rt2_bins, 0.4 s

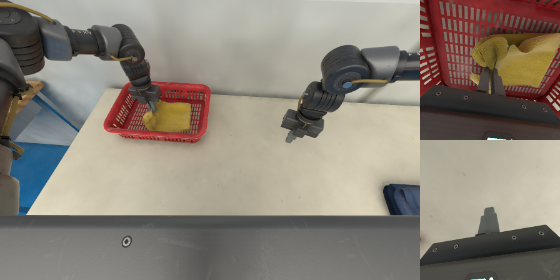R 439 -298 891, 0 0 -100, -42 -91 1, 0. L 610 254 870, 0 0 -100, -16 -99 -1, 7. Base. Head 0 58. Camera 119 0 1396, 53 0 -85, 0 -100 0

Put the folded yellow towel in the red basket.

0 128 128 128 128 128 128 255 129 139 103 128 128 128 243 128 128 128 128 128
